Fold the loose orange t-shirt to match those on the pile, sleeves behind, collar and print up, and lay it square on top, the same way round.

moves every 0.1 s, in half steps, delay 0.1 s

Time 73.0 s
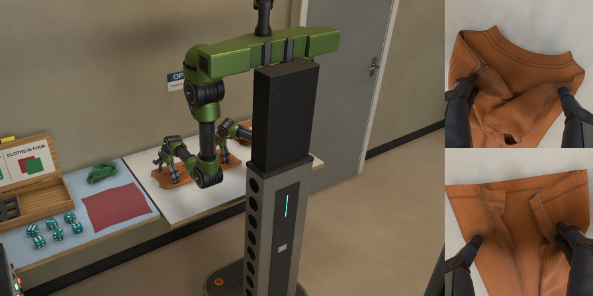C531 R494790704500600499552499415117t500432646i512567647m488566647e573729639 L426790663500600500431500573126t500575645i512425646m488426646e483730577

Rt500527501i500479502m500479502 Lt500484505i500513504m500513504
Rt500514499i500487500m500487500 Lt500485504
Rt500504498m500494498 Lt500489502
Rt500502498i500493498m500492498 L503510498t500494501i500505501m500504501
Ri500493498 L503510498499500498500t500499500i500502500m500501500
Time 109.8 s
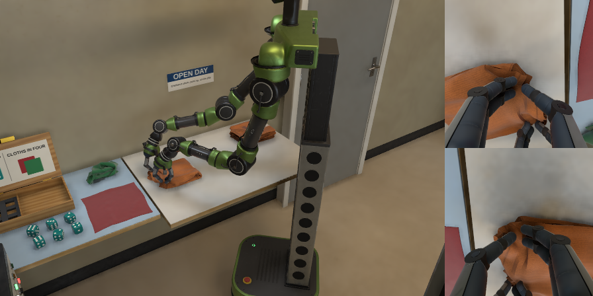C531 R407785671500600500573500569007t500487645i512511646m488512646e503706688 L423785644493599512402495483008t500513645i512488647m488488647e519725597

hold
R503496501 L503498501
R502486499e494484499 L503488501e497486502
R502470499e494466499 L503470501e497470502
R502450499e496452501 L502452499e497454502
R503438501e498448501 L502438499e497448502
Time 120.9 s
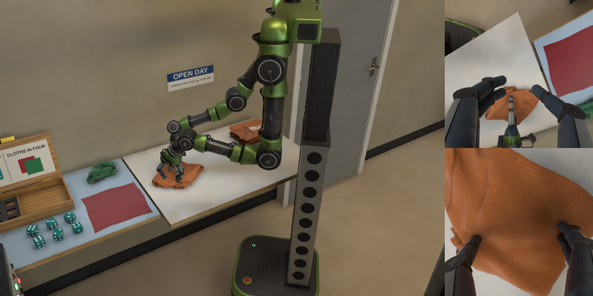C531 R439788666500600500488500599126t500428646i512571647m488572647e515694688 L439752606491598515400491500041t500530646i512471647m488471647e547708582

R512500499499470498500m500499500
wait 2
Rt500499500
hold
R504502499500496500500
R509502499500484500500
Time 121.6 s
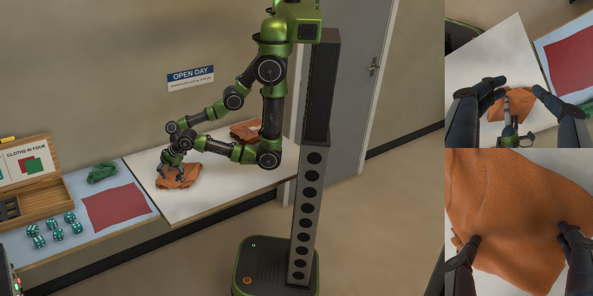C531 R441788666500600500472500596126t500427645i512571647m488571647e512692688 L439752606491598515400491500041t500530646i512471647m488471647e547708582

R513502498498470501500t500501500
R516502499498460501500
R516502499500456500500
R513500498500456500500i500498500
R515500497500456500500
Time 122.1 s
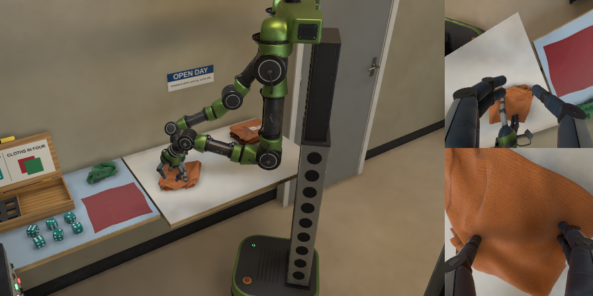C531 R442788666499600500453500588126t500428645i512571647m488571646e510690687 L439752606491598515400491500041t500530646i512471647m488471647e547708582

R516500499500456500500
R516500499500456500500i500499501
R516502499501456497500
R516502499501456497500
R516500499502456499500
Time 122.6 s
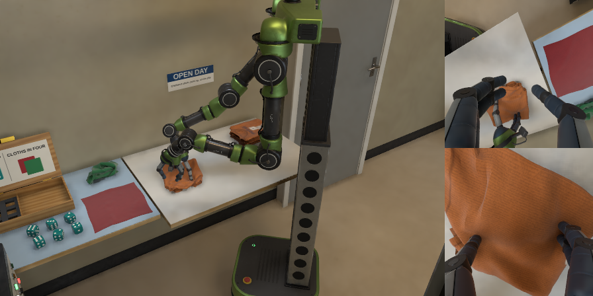C531 R445788666499600500428500569126t500428645i512571646m488571646e505687685 L439752606491598515400490500041t500530646i512471647m488471647e547708582

R517500500500456500500
R519500499500456500500m500499501
R519500499500454500500
R519500499502454499500i500498501
R516500499502456499500
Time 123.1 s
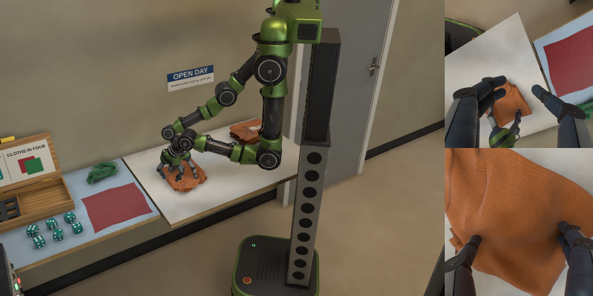C531 R447788665499600500409500542126t500428645i512571647m488571647e503684683 L439752606491598515400491500041t500530646i512471647m488471647e547708582

R516500499502456499500
R516500499500456500500
R519502499499456498500i500498500m500499500
R519502499500456500500
R519500499502456499500t500500501
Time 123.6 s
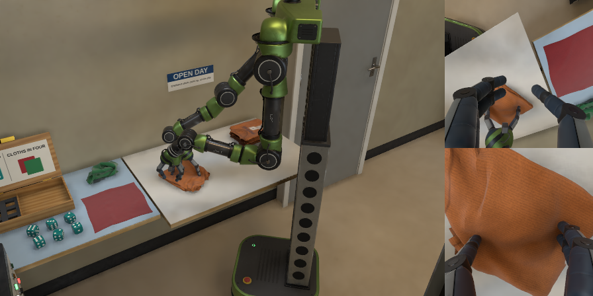C531 R449788665500600500401500511126t500428645i512571647m488571647e503684680 L439752606491598515400491500041t500530646i512471647m488471647e547708582

R517502500502456499500
R516500499502456499500
R516502499500456500500t500501500i500499500
R517502500500454500500
R517502500500454500500
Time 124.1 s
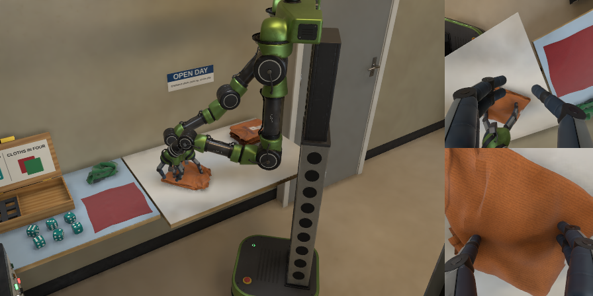C531 R452788665500600500402500481126t500427646i512570647m488570647e506687677 L439752606491598515400491500041t500530646i512471647m488471647e547708582

R516502499500456500500i500500501
R516502499502456499500
R517502500502456499500
R517502500500456500500m500500499
R517502500500456500500i500499500
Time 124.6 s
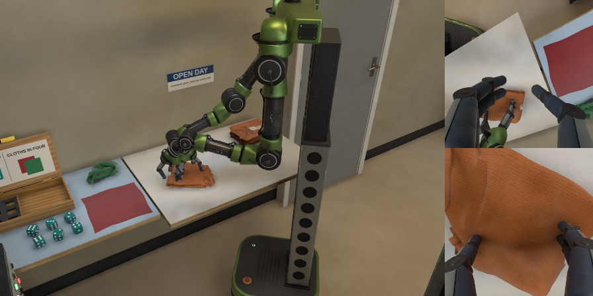C531 R455788664500600500415500448126t500428646i512571647m488571647e512691676 L439752606491598515400491500041t500530646i512471647m488471647e547708582

R516502499500456500500
R516502499501456502500
R516502499501456502500m500500501
R514502500500456500500
R514502500502458499500m500500501
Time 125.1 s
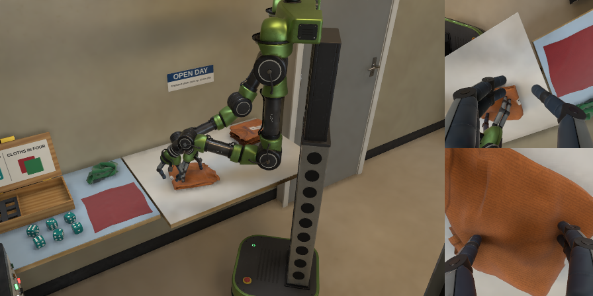C531 R457788664500600500436500423126t500428646i512571647m488571646e520696676 L439752606491598515400491500041t500530646i512471647m488471647e547708582

R510502500502470499500
hold
R503502501500494500500t500500499
hold
hold
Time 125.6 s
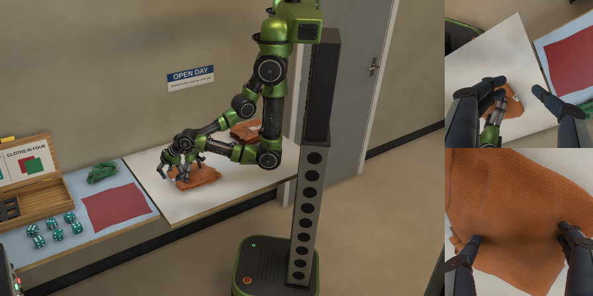C531 R459788664500600500452500412126t500428646i512571647m488571647e524698676 L439752606491598515400491500041t500530646i512471647m488471647e547708582

hold
R506484501499500503500
R506466501498502508500t500502501
R501454502496512515500i500498500m500498500
R497454502495524521500t500503501i500497500m500496500
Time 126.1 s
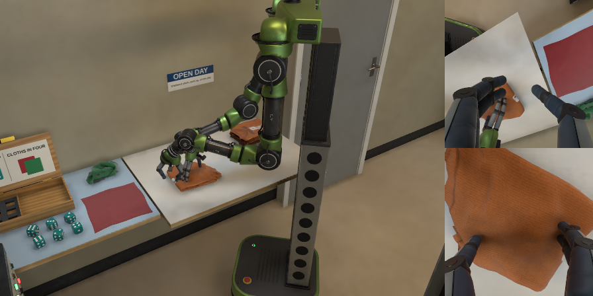C531 R459785664497600500451498413125t500429645i512571647m488571647e527699677 L439752606491598515400491500041t500530646i512471647m488471647e547708582

R492460503493534522500t500510503i500494502m500494502
R490470502492536523500t500519503i500487503m500488503
R487476502491538518500t500502500i500498500m500498500
R487482502489540515500t500507501i500493501m500493501
R488484501489540512500t500495498i500505498m500504498
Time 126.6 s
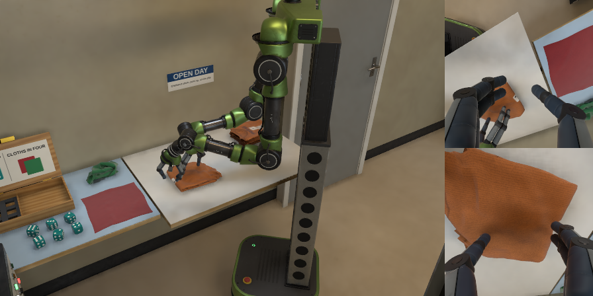C531 R456778664481598497432485428104t500440648i512562649m488562649e534703680 L439752606491598515400491500041t500530646i512471647m488471647e547708582

R488488501486540512500t500506500i500497500m500497500
R488488501486540512500t500494498i500503498m500502498
R488490501486542512500t500502500i500497500m500498500
R488490501488540511500t500495499i500501499m500501499
R488492501487540509500t500504500i500498500m500498500
